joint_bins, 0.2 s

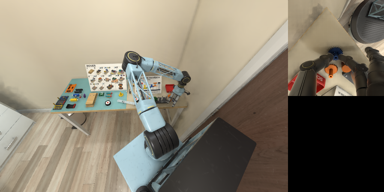R joints 14 71 -75 119 -102 -70 -45, 280 -506 836, -1 5 -100, -14 99 5, 13, tips 0 -20 176, 30 96 176, 0 16 178, -30 95 176. Torso joints 488. Base. Camera 0 154 1635, 50 -41 -77, -63 -78 0

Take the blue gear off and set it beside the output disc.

128 127 127 128 126 127 128 28 128 126 128 128 128 128 128 131 128 128 128 128 128 128 128 128
